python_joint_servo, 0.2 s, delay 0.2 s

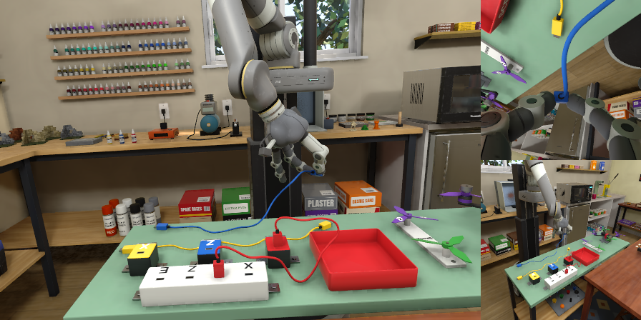R joints 45 54 27 114 -1 44 100, 469 -15 150, -11 57 -82, -84 -49 -23, 11, tips 0 -18 175, 30 98 175, 0 16 177, -30 97 176. Torso joints 916. Base. Camera 1178 -262 354, -97 8 -23, 10 99 -6
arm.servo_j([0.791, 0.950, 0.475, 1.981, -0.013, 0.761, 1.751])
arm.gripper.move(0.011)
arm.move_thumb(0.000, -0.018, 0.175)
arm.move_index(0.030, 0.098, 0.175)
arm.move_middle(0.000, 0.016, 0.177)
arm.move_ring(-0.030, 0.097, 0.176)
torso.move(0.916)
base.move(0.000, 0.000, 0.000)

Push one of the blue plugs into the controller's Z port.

arm.servo_j([0.960, 0.869, 0.571, 2.060, -0.092, 0.492, 1.450])
arm.gripper.move(0.000)
arm.move_thumb(0.000, 0.005, 0.164)
arm.move_index(0.030, 0.095, 0.176)
arm.move_middle(0.000, -0.022, 0.157)
arm.move_ring(-0.030, 0.098, 0.176)
